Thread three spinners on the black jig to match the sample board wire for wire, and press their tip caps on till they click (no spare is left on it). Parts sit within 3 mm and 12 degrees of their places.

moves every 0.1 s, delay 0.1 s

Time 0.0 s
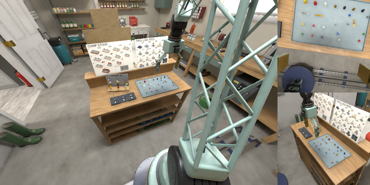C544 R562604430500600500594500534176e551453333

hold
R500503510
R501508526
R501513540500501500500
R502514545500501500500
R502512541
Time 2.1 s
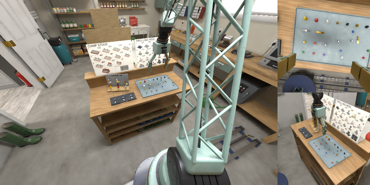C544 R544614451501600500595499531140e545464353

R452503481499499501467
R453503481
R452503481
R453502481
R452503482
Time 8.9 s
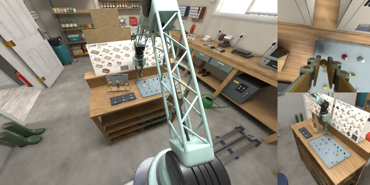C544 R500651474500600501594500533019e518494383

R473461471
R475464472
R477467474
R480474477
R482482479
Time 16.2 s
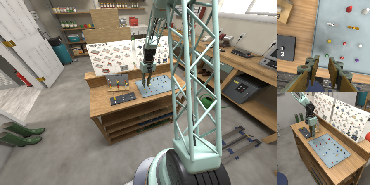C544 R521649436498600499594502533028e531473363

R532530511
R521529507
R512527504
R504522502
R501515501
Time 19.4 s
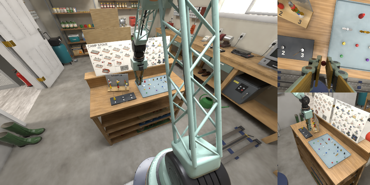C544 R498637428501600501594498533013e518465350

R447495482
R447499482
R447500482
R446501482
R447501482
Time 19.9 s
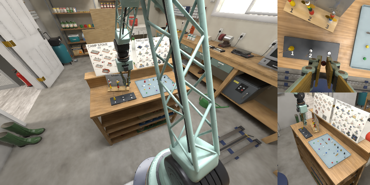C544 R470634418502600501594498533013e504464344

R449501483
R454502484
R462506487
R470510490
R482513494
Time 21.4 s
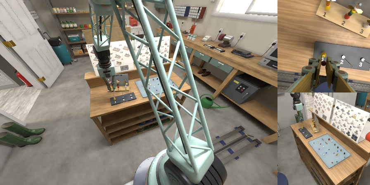C544 R439640408500600500594500533013e486470342

hold
hold
hold
hold
R500514500
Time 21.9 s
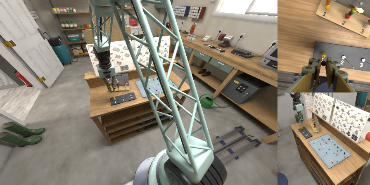C544 R439642408500600500594500533013e485470343

R500527500
R500535501
R500533500
R500527500
R500519499501500500515
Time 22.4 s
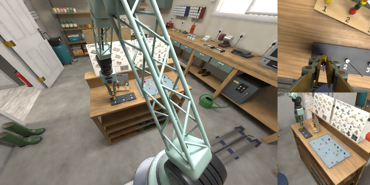C544 R439657408500600499594500533013e481477349

R500509499
hold
hold
hold
hold
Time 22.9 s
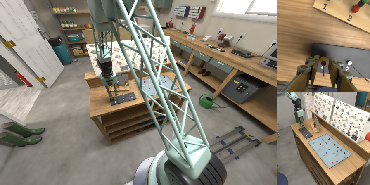C544 R439660408500600500594500533028e479480352

R500483500
R500466500
R501456500
R500458501
R503464503
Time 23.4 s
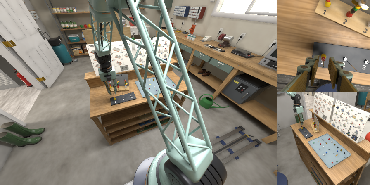C544 R439646408500600501594500533028e483473345

R508470506
R519480516
R530488524499500500500
R537496531
R540500533
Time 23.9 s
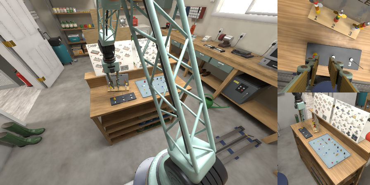C544 R449633416500600500594500534028e492467342

R541501533
R542501533
R541502534
R541505534
R541507533
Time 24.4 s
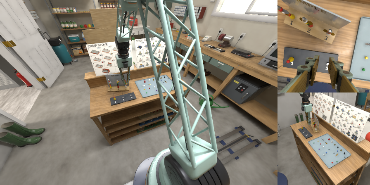C544 R471634434499600499594502534028e504470353

R541508533
R541511533
R540514533
R540514533
R540514532
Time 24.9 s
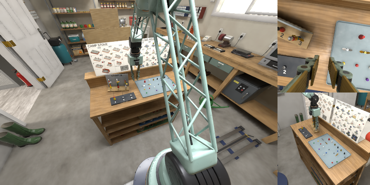C544 R494640452499600498594502534028e516477365

R540514532
R539515532
R539515532
R540514533
R540515533
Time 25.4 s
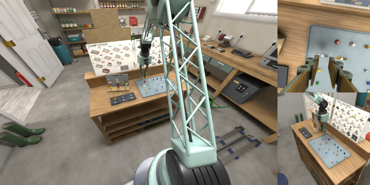C544 R515647469499600498594502534028e527487378

R540515533
R540515533
R539515532
R536516530
R532518526
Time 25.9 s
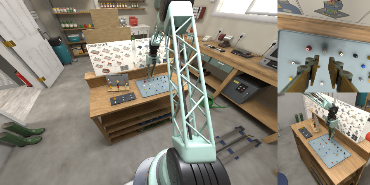C544 R537655486499600498594502534028e539500391

R524520520
R517521515
R508519508
R503514503
R500507501
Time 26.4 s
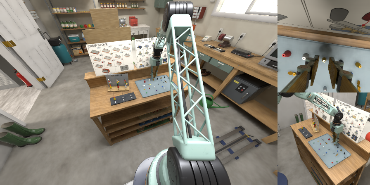C544 R547665494499600498594501534028e546512399

R500502500
hold
hold
R499508500
R499516500
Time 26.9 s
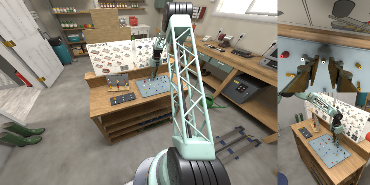C544 R548666495500600500594500534028e546512399

R500518500
R500513499
R500506500
hold
hold
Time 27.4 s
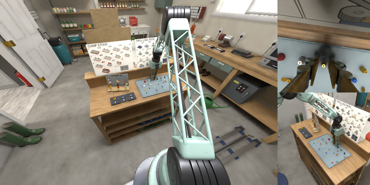C544 R547673494500600500594500534028e546516401

R500500500500500500481
hold
hold
hold
hold
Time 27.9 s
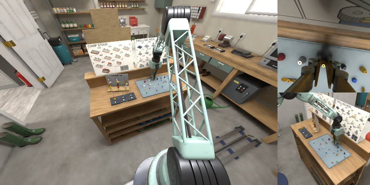C544 R547673495500600500594500534014e546516401

hold
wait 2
R500485500
R499471499
R493464494
R486470489
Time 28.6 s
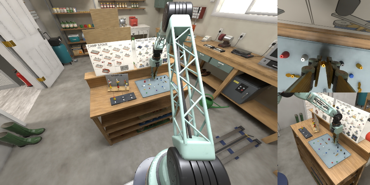C544 R547665494500600501594500534014e546512399

R474475479
R465477472
R460482468
R459484466
R459486466
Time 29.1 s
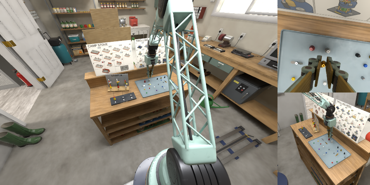C544 R530652481501600502594499533014e537497388

R459485467
R458485467
R458486467
R459486467
R459486467
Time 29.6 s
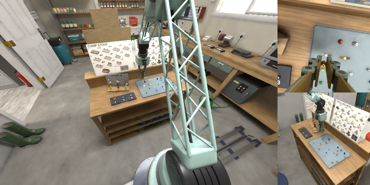C544 R507644463501600501594499533014e524484375

R459486466
R459486467
R458486467
R458487467
R458491467
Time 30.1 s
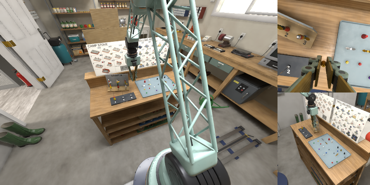C544 R485637444501600501594499533014e512474361

R457493466
R457496466
R457498466
R457500466
R457500466
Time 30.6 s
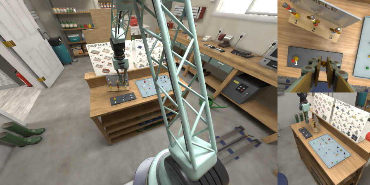C544 R461634426501600501594499533014e501469349

R459500468
R463502471
R469506476
R477509482
R486511489
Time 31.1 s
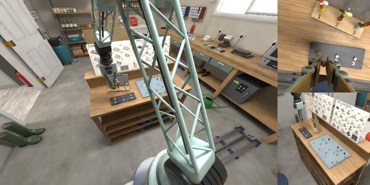C544 R443635411501600501594498534014e489468341

R493511495
R497507499
R499503500
hold
hold
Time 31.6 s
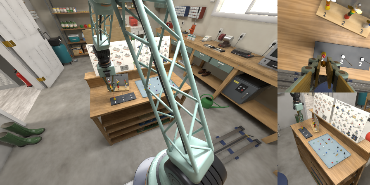C544 R439639408500600500594500534014e486470342

hold
R500501500
R500503500
R500505500
R500506500
R500504500
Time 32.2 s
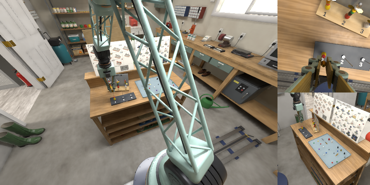C544 R439641408500600500594500534014e486470342

hold
hold
R500512500
R500524500
R500530501
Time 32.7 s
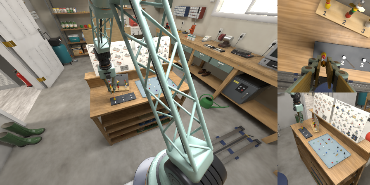C544 R439645408500600499594500534014e485471344

R500527500
R500521500
R500516500501500500514
R500507500
hold
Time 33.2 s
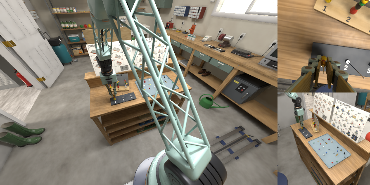C544 R439657408500600500594500534018e480478350

hold
hold
hold
R500484500
R500467500
R501457499
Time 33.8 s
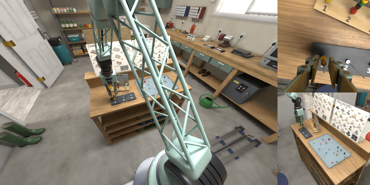C544 R439655408500600500594500534028e481477349

R501460501
R507467505
R517474509
R531486515
R543494521
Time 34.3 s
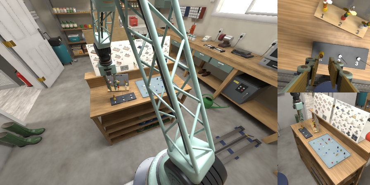C544 R442635410500600501594500534028e490467340

R549499524
R549501525
R549501524
R549501525
R550502524
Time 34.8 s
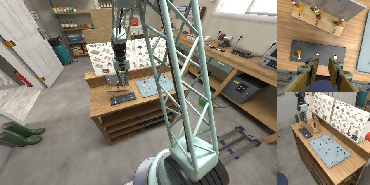C544 R467634422499600499594501534028e504466346

R550504524
R549507525
R548510524
R547514524
R546517523
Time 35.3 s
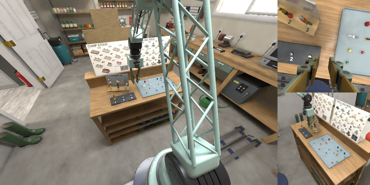C544 R494636435499600499594502534028e518468355

R546520523
R546520523
R546521523
R546521523
R545522522
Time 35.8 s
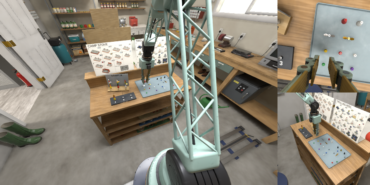C544 R519646447499600499594502534028e530476367

R544522522
R541524521
R536526518
R524527513
R513527507
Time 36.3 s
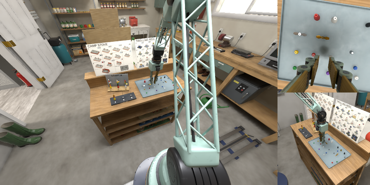C544 R542659458499600499594502534028e543487379

R505522503
R501516501
R500508501
hold
hold
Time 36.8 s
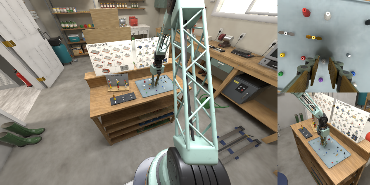C544 R546669460500600499594500534028e545493385

R499500499
R499502499
R500508500
R500513501
R500510500
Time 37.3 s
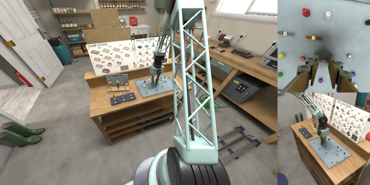C544 R546670460500600500594500534028e545494386

R500503500
hold
R500500500500500500481
hold
hold
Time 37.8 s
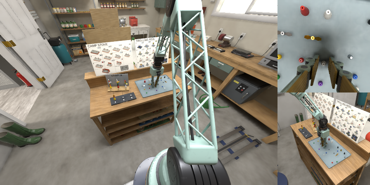C544 R546673459500600500594500534028e545495387

hold
hold
hold
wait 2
R500486501
R499472500
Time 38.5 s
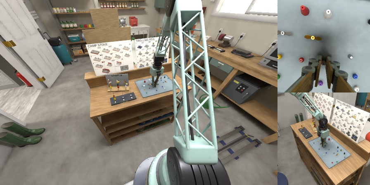C544 R546673459500600500594500534013e545495387

R493465496
R485468493
R473471487499500500500
R464473482
R458477479
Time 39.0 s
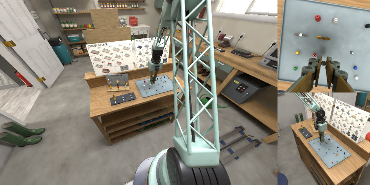C544 R537655456500600501594499533013e541484377

R457479478
R456481479
R456481478
R456481478
R456481478
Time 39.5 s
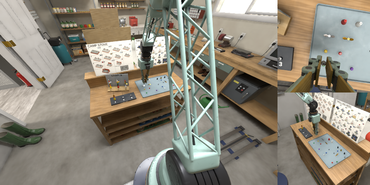C544 R513644444501600501594498533013e527474364

R456482478
R455483478
R454487478
R453492478
R453495477
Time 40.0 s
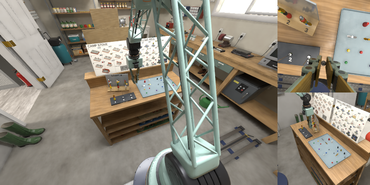C544 R489635432501600501594498533013e515467353

R453498476
R453500476
R452501477
R452501477
R453501477
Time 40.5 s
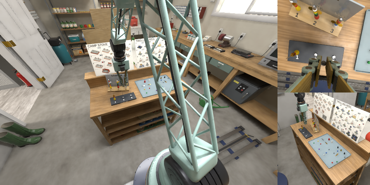C544 R463634419502600501594498533013e502466345

R456501479
R460502481
R467506484
R475510488
R485512493
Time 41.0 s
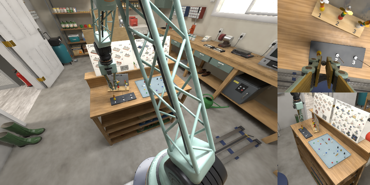C544 R442635409502600501594498533013e489467340

R494511497
R498507499
hold
hold
hold
R500501500
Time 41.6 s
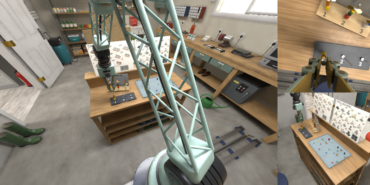C544 R439639408500600500594500534013e486469341

R500503500
R500504500
R500505500
R500505500
hold
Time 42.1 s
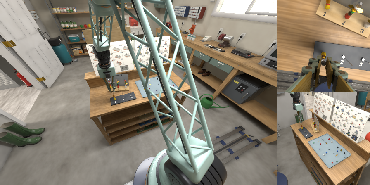C544 R439641408500600500594500534013e486470342

hold
hold
hold
R500512500
R500523500
